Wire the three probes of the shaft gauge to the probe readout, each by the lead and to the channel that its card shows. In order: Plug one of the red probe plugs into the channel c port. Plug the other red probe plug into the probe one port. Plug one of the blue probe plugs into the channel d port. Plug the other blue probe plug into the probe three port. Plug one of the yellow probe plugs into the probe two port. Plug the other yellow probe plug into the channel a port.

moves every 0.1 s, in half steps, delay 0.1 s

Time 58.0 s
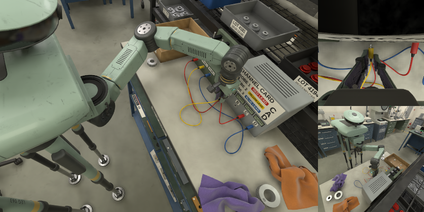C556 R579651365519598509541500409013e494611410

R511500507
R511498507
R514496508
R515496507
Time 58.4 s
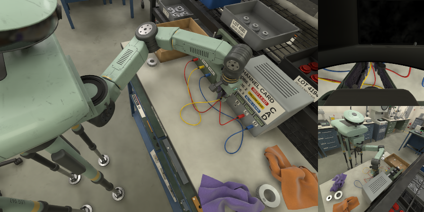C556 R580651365519598509541500409013e495611409

R516498509
R518498508
R516498509
R514498508
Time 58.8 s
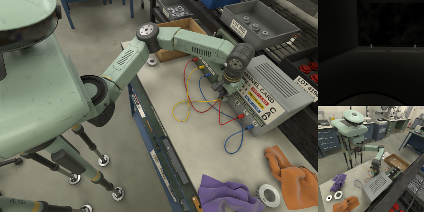C556 R581651366517598508541500409013e497611408

R514498508502500495500
hold
hold
R505500502501500497500
R497500499502500499500
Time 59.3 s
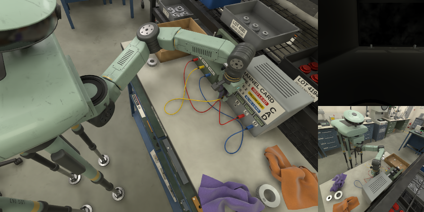C556 R582651366517598508541501409013e497611408

hold
R497500499
hold
hold
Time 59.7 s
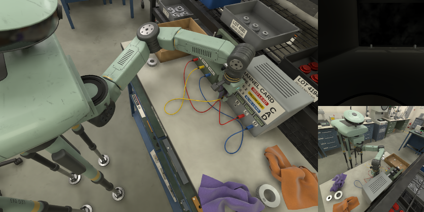C556 R581651366517598509541501409013e497611408

R498500501500500500514
R500496500
R497482497
R490462491501500497500
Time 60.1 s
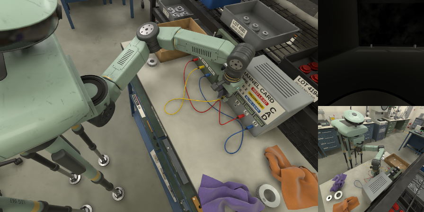C556 R581649366518598509541501409027e496610408

R476438475502498489500
R464422460500498477500
R458428452496500467500
R455440449497500463533
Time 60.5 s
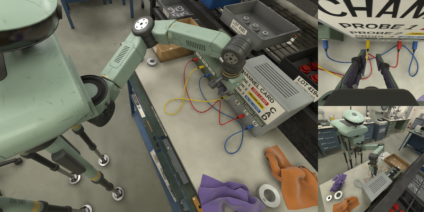C556 R575635359532594509541495409027e490604410

R457454448496500461500
R459460447494502462500
R459464449492504462500
R456464446492506462500
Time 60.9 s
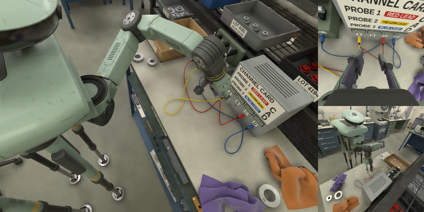C556 R566626347558581506537480409049e479602414

R455466442493506464500
R453468438492506467500
R464476449493506477500
R476484464495504487500
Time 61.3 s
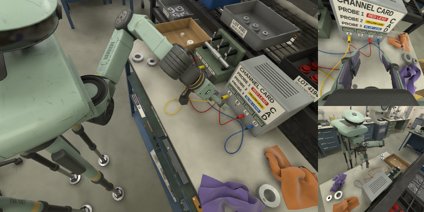C556 R556620336575566500527469409060e475602416

R490492485498502494500
hold
R500500500
hold
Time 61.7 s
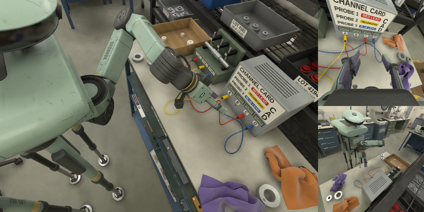C556 R555619334577564499526467409060e475602416

hold
hold
hold
hold
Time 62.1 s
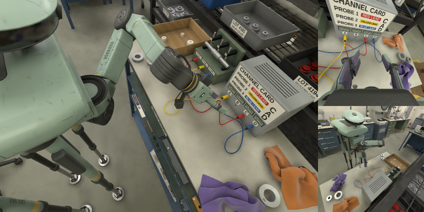C556 R555619334577564498526467409060e475602416

hold
hold
hold
hold
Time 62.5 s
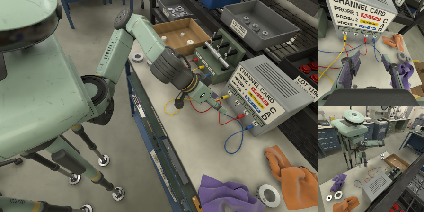C556 R555619334577564498526467409060e475602416

done
